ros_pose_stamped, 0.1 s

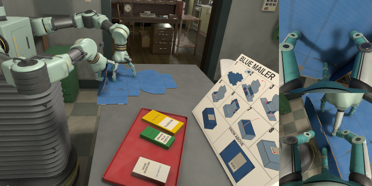R 497 -42 918, 25 68 -69, 68 -63 -37, 64, tips 0 -41 147, 36 20 146, -35 16 146. L 582 52 856, 0 0 -100, -50 -87 0, 137, tips 0 75 146, 66 -39 147, -67 -39 146. Base. Camera 582 -1014 1308, 9 88 -47, 100 -8 4
right_pose: {position: {x: 0.4972, y: -0.0418, z: 0.9181}, orientation: {x: -0.866, y: -0.306, z: -0.254, w: 0.303}}
right_gripper: {position: 0.0643}
right_thumb: {thumb_x: 0.0000, thumb_y: -0.0414, thumb_z: 0.1466}
right_index: {index_x: 0.0356, index_y: 0.0201, index_z: 0.1463}
right_middle: {middle_x: -0.0346, middle_y: 0.0161, middle_z: 0.1463}
left_pose: {position: {x: 0.5824, y: 0.0515, z: 0.8556}, orientation: {x: 0.966, y: -0.258, z: 0.001, w: 0.000}}
left_gripper: {position: 0.1369}
left_thumb: {thumb_x: 0.0000, thumb_y: 0.0755, thumb_z: 0.1465}
left_index: {index_x: 0.0657, index_y: -0.0391, index_z: 0.1467}
left_middle: {middle_x: -0.0667, middle_y: -0.0392, middle_z: 0.1464}
base: {forward: 0.0000, left: 0.0000, turn_left: 0.000}

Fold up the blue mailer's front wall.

right_pose: {position: {x: 0.5189, y: -0.0425, z: 0.9013}, orientation: {x: -0.864, y: -0.308, z: -0.259, w: 0.304}}
right_gripper: {position: 0.0620}
right_thumb: {thumb_x: 0.0000, thumb_y: -0.0416, thumb_z: 0.1466}
right_index: {index_x: 0.0359, index_y: 0.0202, index_z: 0.1464}
right_middle: {middle_x: -0.0269, middle_y: 0.0221, middle_z: 0.1462}
left_pose: {position: {x: 0.5800, y: 0.0520, z: 0.8382}, orientation: {x: 0.964, y: -0.265, z: 0.002, w: -0.002}}
left_gripper: {position: 0.1346}
left_thumb: {thumb_x: 0.0000, thumb_y: 0.0774, thumb_z: 0.1465}
left_index: {index_x: 0.0666, index_y: -0.0370, index_z: 0.1469}
left_middle: {middle_x: -0.0639, middle_y: -0.0354, middle_z: 0.1483}
